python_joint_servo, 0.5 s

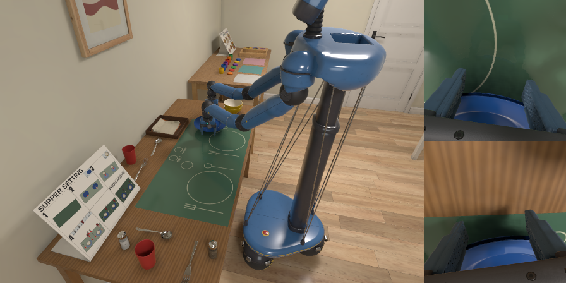R joints 24 40 52 9 -99 -123, 601 -406 807, -5 20 -98, -98 -18 1, 76. L joints -35 39 53 8 -85 -45, 558 -159 804, 3 -19 -98, 98 18 0, 76. Torso joints 643. Base. Camera 155 1236 1719, 22 -80 -56, -97 -26 -1
right.servo_j([0.415, 0.698, 0.906, 0.163, -1.723, -2.149])
right.gripper.move(0.076)
left.servo_j([-0.617, 0.680, 0.931, 0.135, -1.476, -0.779])
left.gripper.move(0.076)
torso.move(0.643)
base.move(0.000, 0.000, 0.000)

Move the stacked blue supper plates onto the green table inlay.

right.servo_j([0.410, 0.693, 0.914, 0.176, -1.733, -2.145])
left.servo_j([-0.620, 0.685, 0.934, 0.147, -1.466, -0.776])
left.gripper.move(0.075)
base.move(-0.007, 0.013, 0.000)
